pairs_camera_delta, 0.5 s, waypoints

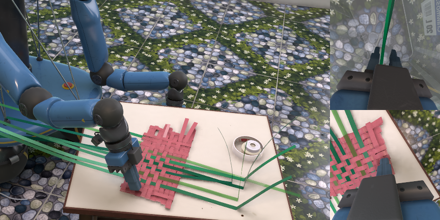R -81 201 1258, 27 87 42, -44 50 -75, 0. L 17 97 1856, -14 93 33, -99 -12 -8, 28. Camera 1373, 10 -79 -60

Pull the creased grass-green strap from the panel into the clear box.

R: position x=-1 y=+8 z=+7 rotation rx=+0.6 ry=-0.3 rz=+0.3 | L: position x=+20 y=-55 z=-72 rotation rx=-6.4 ry=-9.3 rz=-9.0
